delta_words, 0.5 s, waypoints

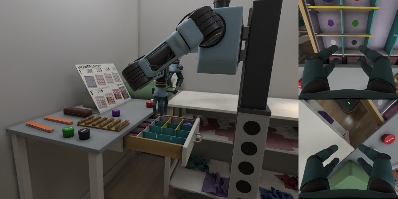R 169 164 1240, 0 100 0, -92 0 -38, 46, tips 19 -31 131, 19 32 131, -19 31 131, -19 -31 131. L 65 277 977, 0 100 0, -37 0 -93, 46, tips 19 31 131, 19 -31 131, -19 -31 131, -19 31 131. Base. Camera 384, 0 21 98, 100 -2 0

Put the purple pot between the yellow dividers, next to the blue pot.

R right 0t500500500i500500500m500500500r500500500 L left 197 up 52 near 9 tipaway 0 close 1t500500500i500500500m500500500r500500500
